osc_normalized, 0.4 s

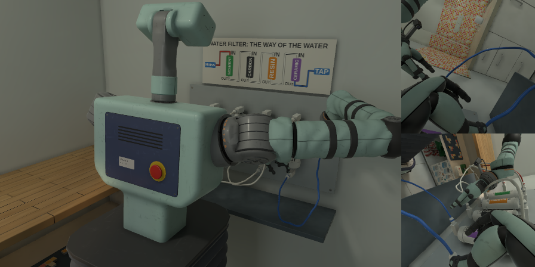R 522 -297 1070, 46 -16 -87, 1 98 -17, 27, tips 13 12 104, 13 66 105, 5 37 61. L 499 -178 964, 37 -29 -88, 1 95 -31, 27, tips 13 -12 105, 12 -66 105, 5 -36 62. Camera -618 -493 1433, 82 49 -28, 52 -86 1

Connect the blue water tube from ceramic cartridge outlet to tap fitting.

[-0.257, -0.017, 0.067, 0.000, 0.000, 0.000, 0.32, 0.000, 0.000, 0.000, 0.000, 0.000, 0.000, 0.000, 0.000, 0.000, -0.533, 0.042, 0.124, 0.000, 0.000, 0.000, 0.32, 0.000, 0.000, 0.000, 0.000, 0.000, 0.000, 0.000, 0.000, 0.000]
